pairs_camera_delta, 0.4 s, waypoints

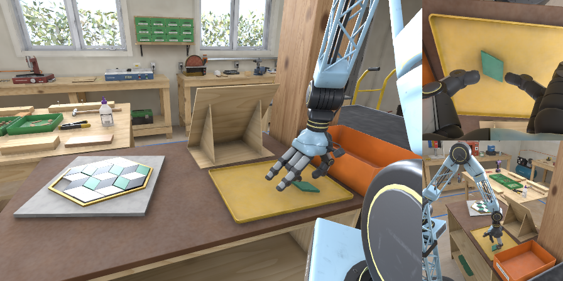R 316 126 752, -1 92 40, -95 12 -29, 45, tips 0 -36 158, 30 123 158, 0 33 160, -30 125 157. Base. Camera 1329, 1 -92 -39

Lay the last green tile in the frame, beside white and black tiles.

position x=+0 y=+0 z=+0 rotation rx=+0.0 ry=-2.9 rz=-1.2 grip=+1 thumb thumb_x=+0 thumb_y=+0 thumb_z=+0 index index_x=+0 index_y=+2 index_z=-1 middle middle_x=+0 middle_y=+0 middle_z=+0 ring ring_x=+0 ring_y=+0 ring_z=+0 | base forward=+0 left=+0 turn_left=+0.0
